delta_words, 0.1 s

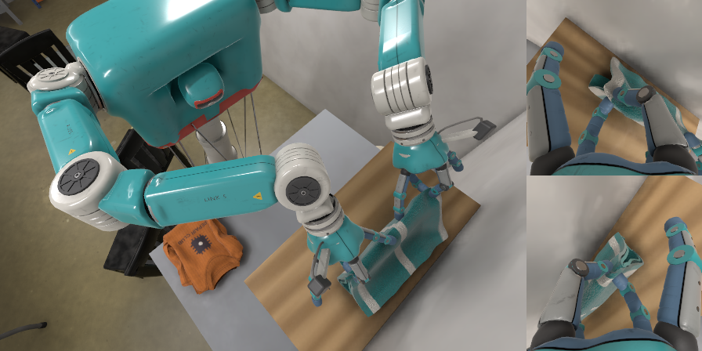R 119 457 31, 43 76 -49, -38 64 66, 3, tips 0 -11 122, 75 0 122, 0 5 118, -85 0 118. L 281 458 173, 44 75 -48, 39 -65 -65, 2, tips 0 7 121, 75 0 122, 0 -8 120, -75 0 122. Base. Camera 949, -6 90 42, 100 7 0

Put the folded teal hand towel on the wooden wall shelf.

R left 11 down 7 away 11 tipaway 0 close 3t500525481i501500500m500473476r500500500 L left 11 down 8 away 12 tipaway 0 close 2t500475479i500500500m500533470r500500500 B500500500
